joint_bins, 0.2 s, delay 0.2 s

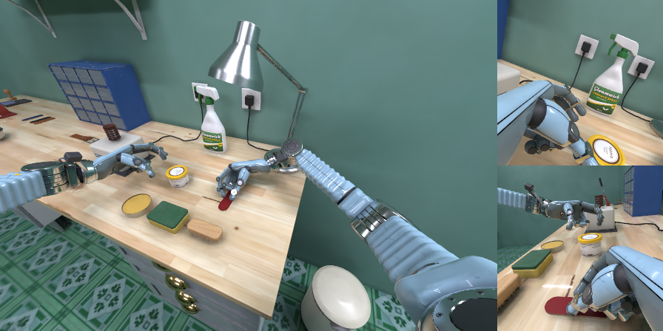R joints 38 46 -15 79 107 -73 -14, 536 -131 15, -51 51 -70, 71 70 0, 0, tips 18 74 128, 17 105 127, 6 64 79, -10 65 58, -22 62 51. L joints 82 51 -92 55 8 40 144, 695 62 82, -33 -79 -52, -91 41 -4, 81, tips 16 -40 127, 26 -138 128, 6 -138 127, -9 -63 72, -21 -60 62. Torso joints 363. Camera 135 -33 435, 74 -31 -60, -38 -92 0

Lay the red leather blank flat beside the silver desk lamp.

129 130 129 132 129 127 133 32 127 123 128 128 129 128 128 128 129 128 128 130 128 128 130 128 128 128 128 128 128 128 192 128 128 128 128 128 128 128 128 128 128 128 128 128 128 128 128
